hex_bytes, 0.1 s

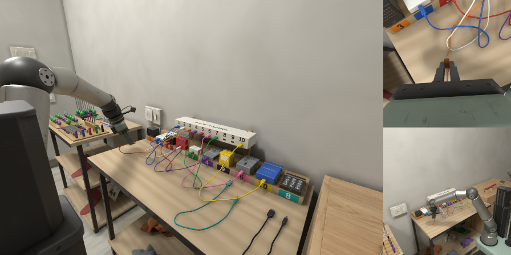R -304 348 809, 33 93 16, 46 -1 -89, 12. Base. Camera 423, 1 31 95, 100 -2 0

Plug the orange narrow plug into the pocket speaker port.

89B7128518497FE728FFF800800800
